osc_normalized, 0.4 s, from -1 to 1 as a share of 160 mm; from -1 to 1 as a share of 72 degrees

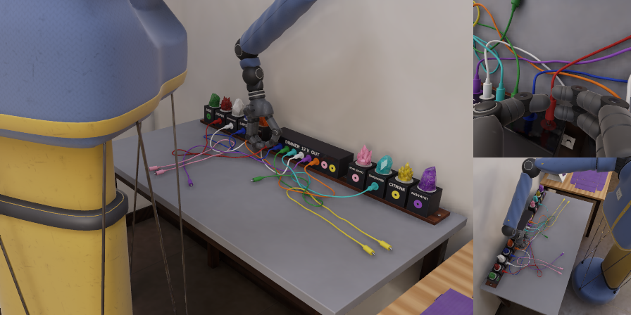R 738 -220 40, -22 -30 -93, 33 87 -36, 2, tips 0 -14 158, 15 8 161, -15 13 160. Base. Camera -837 -649 723, 86 30 -41, 34 -94 2

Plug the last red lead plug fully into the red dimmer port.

[0.076, -0.037, 0.000, 0.000, 0.000, 0.000, 1.00, 0.000, 0.000, 0.000, 0.000, 0.000, 0.000, 0.000, 0.000, 0.000, 0.000, 0.000, 0.000]
